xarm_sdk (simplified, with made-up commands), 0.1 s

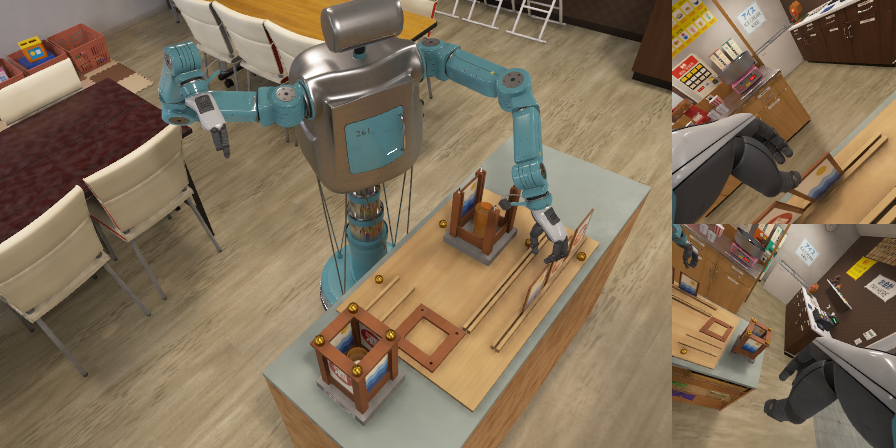R 240 -470 1355, 1 0 -100, 100 0 1, 20, tips 15 22 124, 15 71 126, 7 43 74. L 687 193 1028, 3 -10 -99, -96 -28 0, 22, tips 15 -28 124, 21 -65 125, 4 -66 125. Base. Camera 1280 -565 2101, -65 22 -73, 42 90 -10
right.set_servo_cartesian([240.3, -469.6, 1355.5, 179.5, -0.1, 90.2])
right.set_gripper_position(181)
right.move_thumb(15.4, 21.8, 124.5)
right.move_index(15.1, 71.4, 125.7)
right.move_middle(6.6, 43.0, 74.0)
left.set_servo_cartesian([686.5, 193.1, 1027.9, 180.0, -5.9, -74.0])
left.set_gripper_position(198)
left.move_thumb(15.1, -28.2, 124.0)
left.move_index(21.2, -65.4, 125.3)
left.move_middle(3.8, -65.8, 125.1)
base.move(0.0, 0.0, 0.0)

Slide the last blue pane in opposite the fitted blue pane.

right.set_servo_cartesian([240.6, -469.7, 1355.3, 179.5, -0.2, 90.2])
right.set_gripper_position(182)
right.move_thumb(15.6, 21.6, 124.4)
right.move_index(15.9, 71.4, 125.6)
right.move_middle(5.7, 43.5, 73.4)
left.set_servo_cartesian([697.7, 192.7, 987.9, 180.0, -5.9, -68.5])
left.set_gripper_position(201)
left.move_thumb(15.2, -27.9, 124.0)
left.move_index(21.2, -65.7, 125.5)
left.move_middle(3.8, -65.8, 125.0)
base.move(0.1, -0.1, 0.0)
